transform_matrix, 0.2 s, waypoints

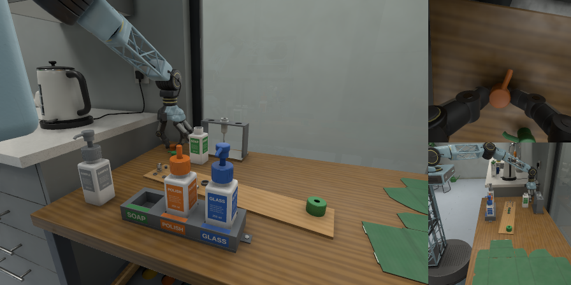R 906 289 28, 0 0 -100, 9 -100 0, 22, tips 0 -24 176, 30 121 160, 0 22 178, -30 123 159. Base. Camera 130 -193 339, 89 33 -32, 35 -94 0
matrix: 0.996 0.087 0.004 0.906 0.087 -0.996 0.004 0.289 0.004 -0.003 -1.000 0.028; gripper: 0.022; thumb: 0.000 -0.024 0.176; index: 0.030 0.121 0.160; middle: 0.000 0.022 0.178; ring: -0.030 0.123 0.159
base: 0.000 0.000 0.000

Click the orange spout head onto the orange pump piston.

matrix: 0.996 0.087 0.004 0.906 0.087 -0.996 0.004 0.289 0.004 -0.003 -1.000 0.037; gripper: 0.006; thumb: 0.000 -0.002 0.166; index: 0.030 0.113 0.166; middle: 0.000 -0.012 0.161; ring: -0.030 0.115 0.165
